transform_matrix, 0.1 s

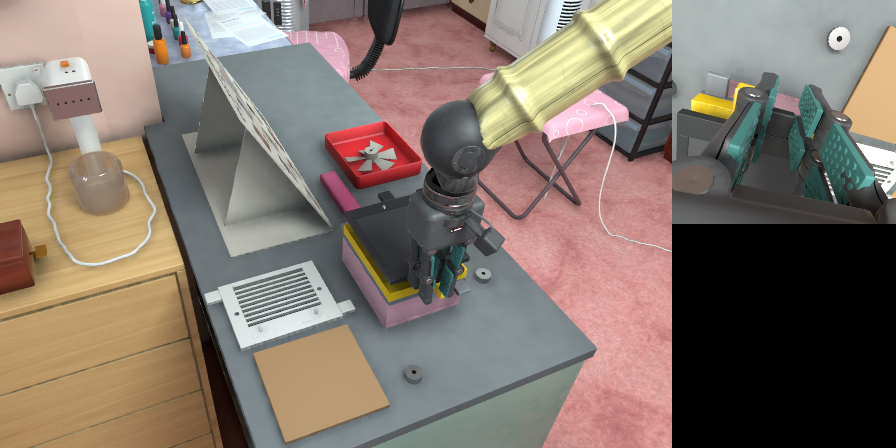R 625 -108 119, 1 0 -100, 37 93 1, 21. Base. Camera 331 394 705, 52 -55 -65, -71 -70 2
matrix: -0.927 0.375 0.012 0.625 0.375 0.927 0.001 -0.108 -0.011 0.005 -1.000 0.119; gripper: 0.021
base: 0.000 0.000 0.000

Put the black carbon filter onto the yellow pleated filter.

matrix: -0.926 0.376 0.004 0.622 0.376 0.926 0.005 -0.109 -0.002 0.006 -1.000 0.116; gripper: 0.000
